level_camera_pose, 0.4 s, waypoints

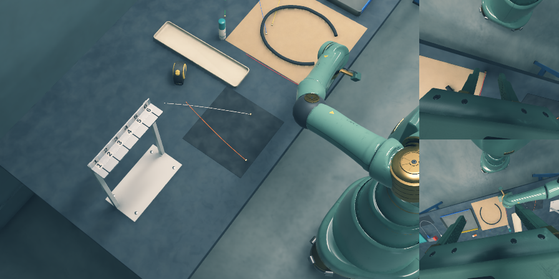R 456 1065 921, 0 100 0, -64 0 -77, 110. L 308 1593 903, 0 100 -1, -54 0 -84, 42. Base. Camera 1644, -4 91 42, 100 4 0
R614766480500600500436500423110 L577898476500600499446500416042 B500500500

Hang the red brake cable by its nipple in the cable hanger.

L577899476500600500446500416042
